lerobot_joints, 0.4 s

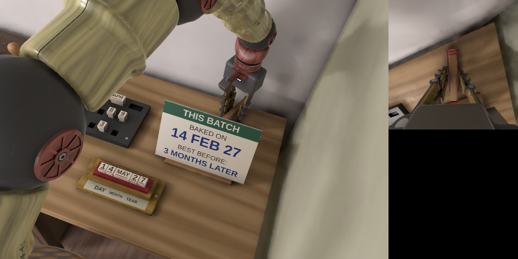R joints 37 45 23 67 0 46 5, 595 -424 41, -1 1 -100, -68 -74 0, 30. Torso joints 250. Camera -30 -222 785, 60 -10 -79, -5 -100 8
{"j1.pos": 37.0, "j2.pos": 45.1, "j3.pos": 22.9, "j4.pos": 66.5, "j5.pos": 0.2, "j6.pos": 46.1, "j7.pos": 5.3, "grip.pos": 23, "t1.pos": 249.5}

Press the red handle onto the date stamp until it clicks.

{"j1.pos": 37.0, "j2.pos": 45.6, "j3.pos": 23.2, "j4.pos": 66.3, "j5.pos": 0.2, "j6.pos": 45.4, "j7.pos": 5.3, "grip.pos": 0, "t1.pos": 249.5}
